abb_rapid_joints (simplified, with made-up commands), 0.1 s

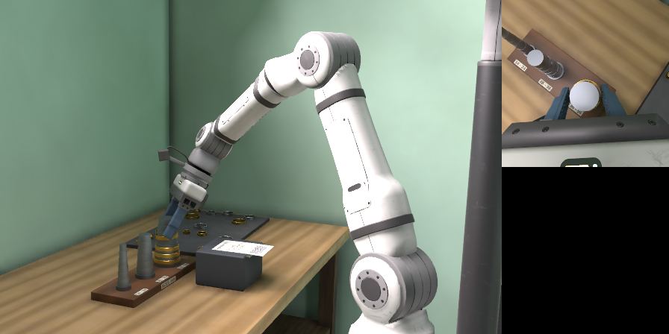R joints 27 20 105 37 50 88, 581 -155 97, 37 33 -87, 66 -75 0, 49. Torso joints 359. Base. Camera -77 1003 465, 36 -92 -17, -93 -37 2
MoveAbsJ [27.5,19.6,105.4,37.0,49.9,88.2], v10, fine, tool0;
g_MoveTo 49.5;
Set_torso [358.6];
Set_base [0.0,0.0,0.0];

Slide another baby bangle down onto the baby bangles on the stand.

MoveAbsJ [28.3,19.7,106.7,40.0,49.2,84.8], v150, fine, tool0;
g_MoveTo 41.6;
Set_base [0.2,0.0,0.0];
